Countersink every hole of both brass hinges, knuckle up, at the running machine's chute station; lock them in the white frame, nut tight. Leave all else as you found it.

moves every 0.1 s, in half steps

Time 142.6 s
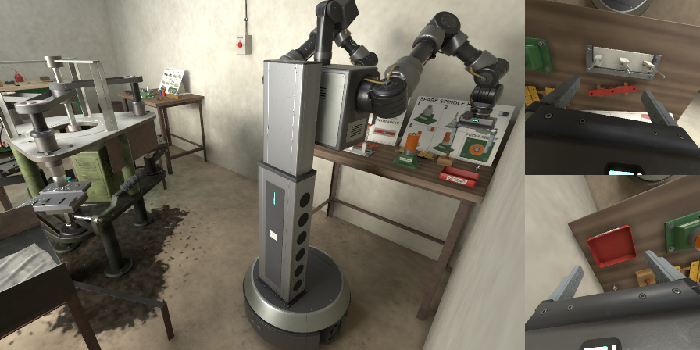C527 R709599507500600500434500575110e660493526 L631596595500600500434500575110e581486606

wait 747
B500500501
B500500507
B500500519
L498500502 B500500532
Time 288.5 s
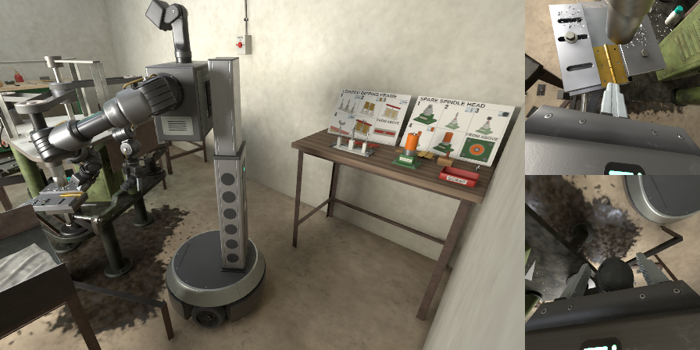C527 R330676561493599488583500445081e333575622 L278663535439577521532500595000e327579462

R500510500
R500512500
R500512500
R500512500
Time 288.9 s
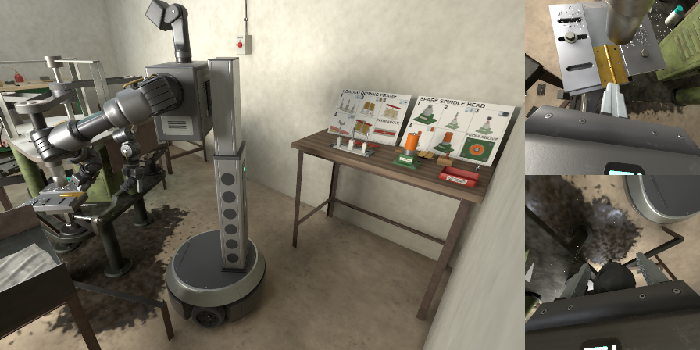C527 R330678561493599488583500445081e334577622 L278663535439577521532500595000e327579462

R500512500
R500498500
hold
hold
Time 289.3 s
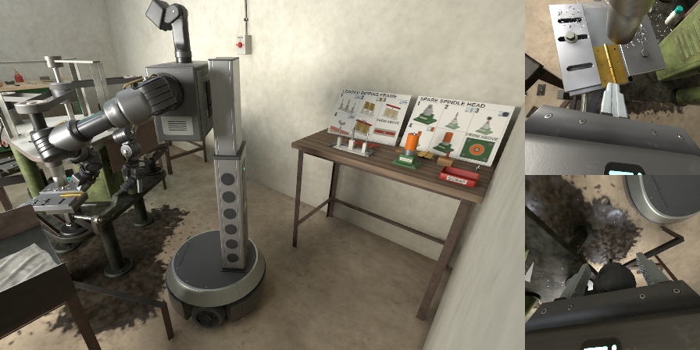C527 R330678561493599488583500445081e334577622 L277663535439577521532500595000e327579462

hold
hold
hold
hold
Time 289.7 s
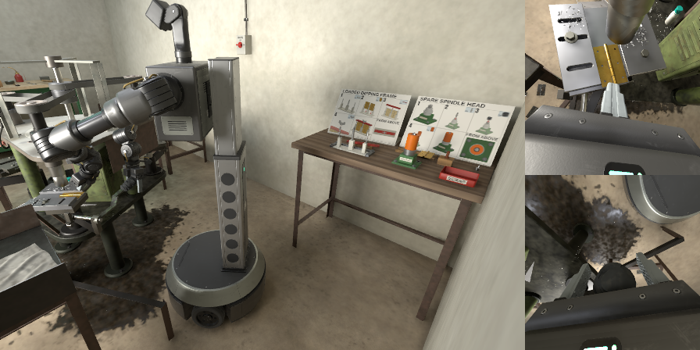C527 R330678561493599488583500445081e334577622 L278663535439577521532500595000e327579462

hold
hold
hold
hold
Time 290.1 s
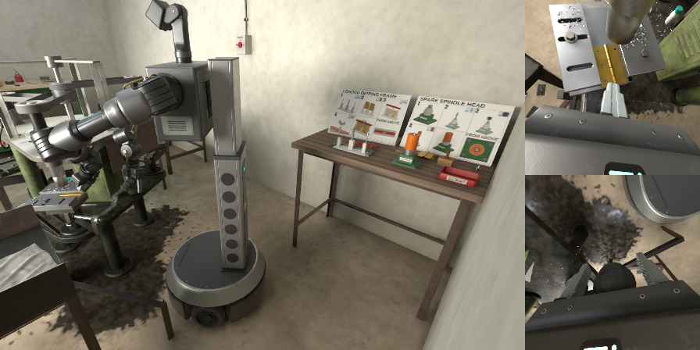C527 R330678561493599488583500445081e334577622 L278663535439577521532500595000e327579462

R503510508
R506522516
R508542525
R509562531
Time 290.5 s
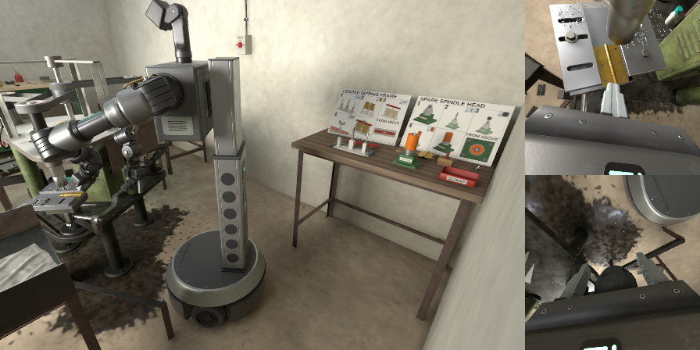C527 R331681563493599489583500445081e335579623 L278662535439576521532500595000e327579462

R509574533500500502500
R507578529e523544510
R506576524
R506570520
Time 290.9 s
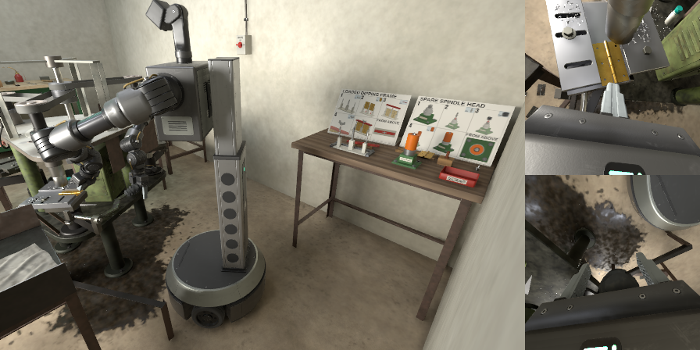C527 R332694568492599489583500445081e339586625 L278663535439576521532500595000e326579462

R505560514
R505554510
R505540506
R502528504
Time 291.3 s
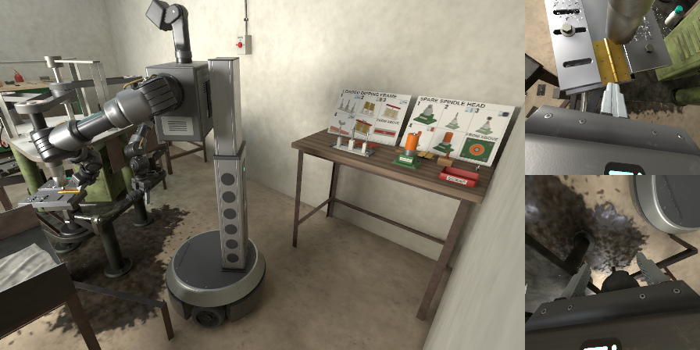C527 R332702570492599488583500445081e342592625 L278663535439576521532500595000e326579462

R502522502
R502522502
R502522502
R504522502
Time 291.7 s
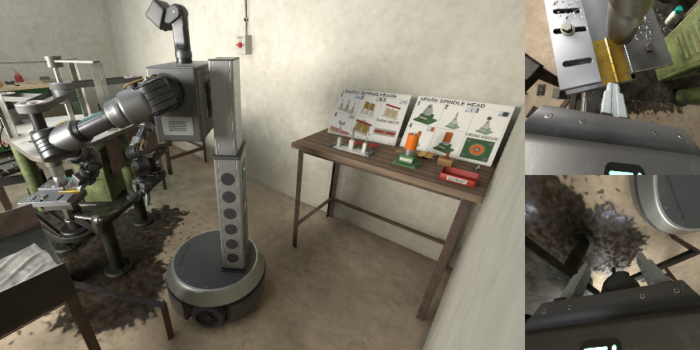C527 R332705571492599488583500445081e343593624 L278662535439576521532500595000e326579462

R504522502
R504522502
R504524502
R504526502
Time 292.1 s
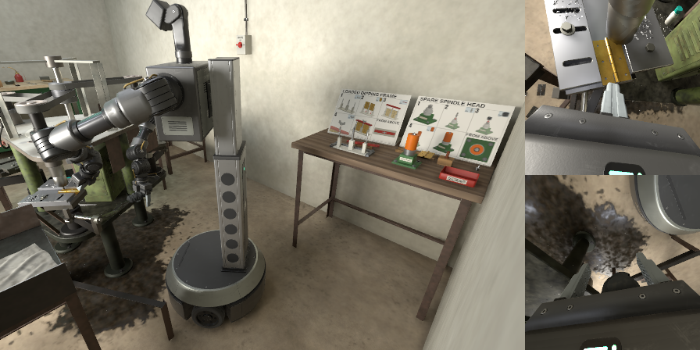C527 R332707571492599488583500444081e344594624 L278662535439576521532500595000e326579462

R504526502
R504528502
hold
hold
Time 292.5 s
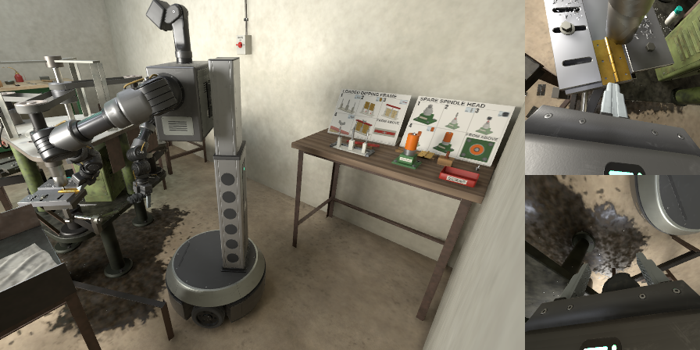C527 R332708571492599488583500445081e344596624 L278662535439576521532500595000e327579462

hold
hold
hold
hold
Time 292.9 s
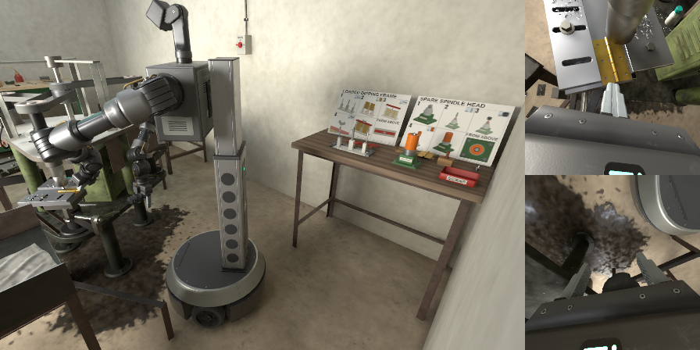C527 R332709571492599488583500444081e345596624 L278662535439576521532500595000e326579462

hold
hold
hold
R504518500e501506486
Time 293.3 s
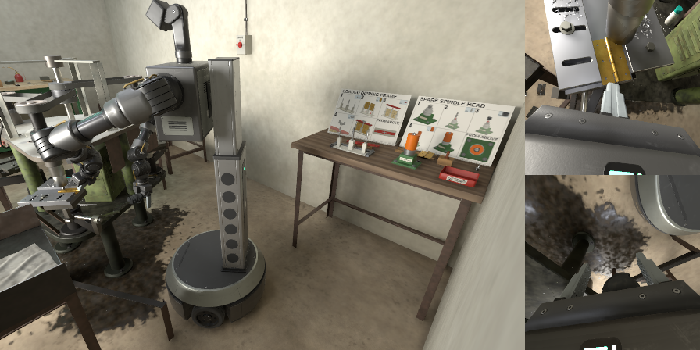C527 R332709571492599488583500444081e345596624 L278662535439576521532500595000e326579462

Re503506486
R504520500
hold
hold
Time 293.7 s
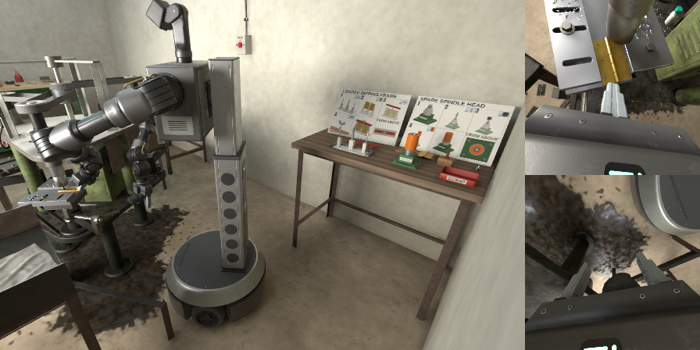C527 R332709571492599488583500444081e344595623 L278662535439576521532500595000e327579462

hold
R504518502
hold
hold
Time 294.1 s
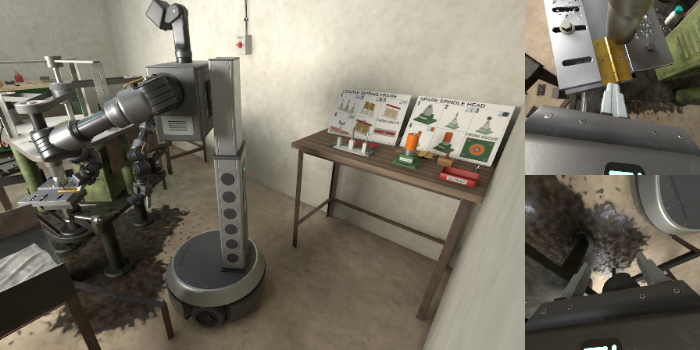C527 R332709571492599488583500444081e344595623 L278662535439576521532500595000e327579462

hold
R504510500
R504500500
R504486498
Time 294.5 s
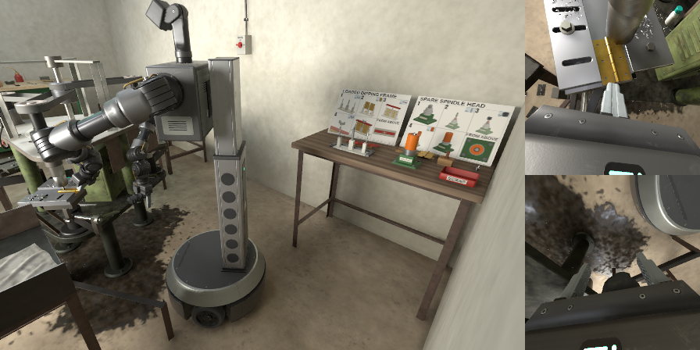C527 R332708571492599488583500444081e344595623 L278663535439577521532500595000e327579462

R502472496
R501452492
R501438488e478462506
R498430482e474456501
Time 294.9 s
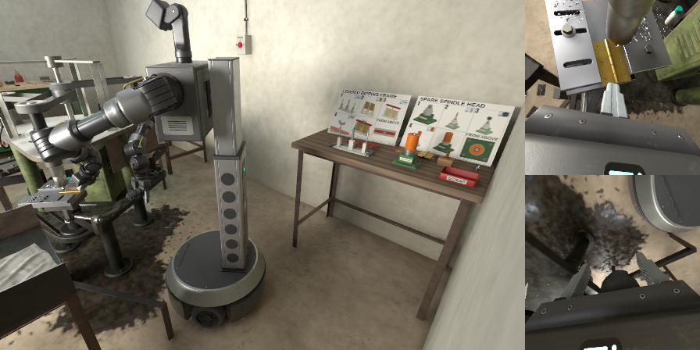C527 R332698570492599488583500444081e341589626 L278662535439576521532500595000e327579462

R498432478e475458494 L498504500
R498436474e479464488 L494518501
R496444474e480468484 L488534501
R496456476 L474534501
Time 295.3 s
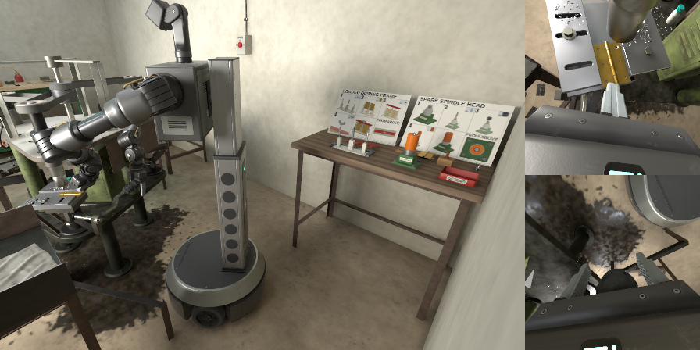C527 R331685565492599488583500444081e336580625 L277665535439577521532500595000e327581463

R496468480 L458520498
R498478484 L453514496
R499486488 L462516498
R499492490 L478522500
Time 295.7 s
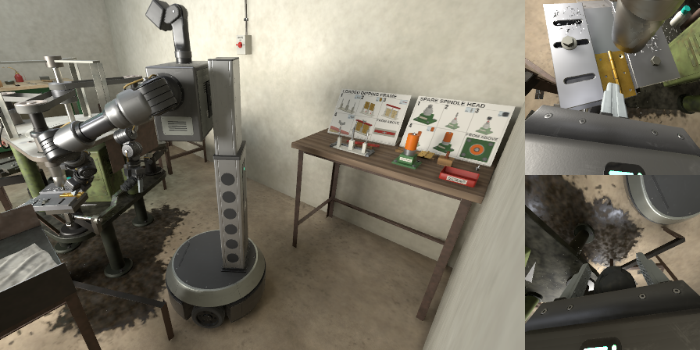C527 R331678561492599489583501444081e334577622 L268670535439577521532500595000e327582467

L490520499
L498514498
L498506500
L488506499
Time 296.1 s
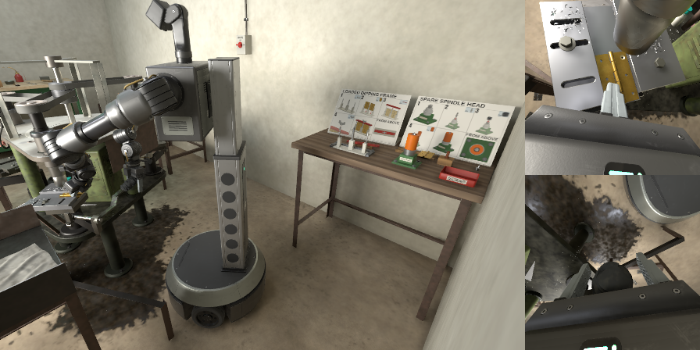C527 R331678561492599489583501445081e334577622 L267672534439576521532500595000e328583468

L476506498
L466506499
L466506499
L466506497
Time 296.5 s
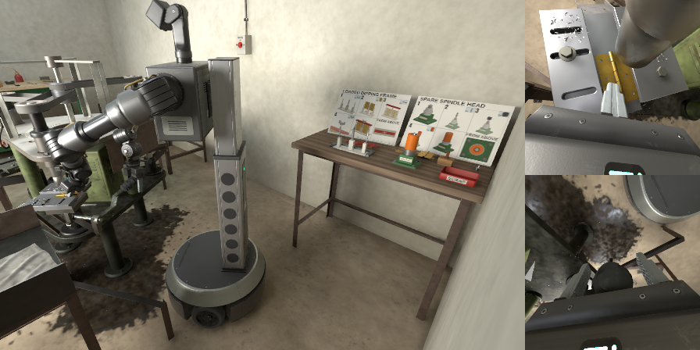C527 R331678561492599489583501445081e334577622 L262672535439576521532500595000e327583471

L470506499
L480506500
hold
hold
